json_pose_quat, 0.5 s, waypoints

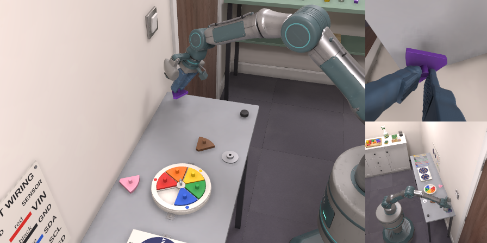R 736 -328 68, 45 -2 -89, 59 75 28, 10. Camera 466 822 910, 16 -74 -65, -98 -18 -4
{"arm": {"position": [0.736, -0.328, 0.068], "rotation": [0.220, 0.344, 0.910, 0.072], "gripper": 0.010}}

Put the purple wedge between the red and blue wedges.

{"arm": {"position": [0.720, -0.220, 0.101], "rotation": [0.193, 0.065, 0.972, 0.119], "gripper": 0.000}}
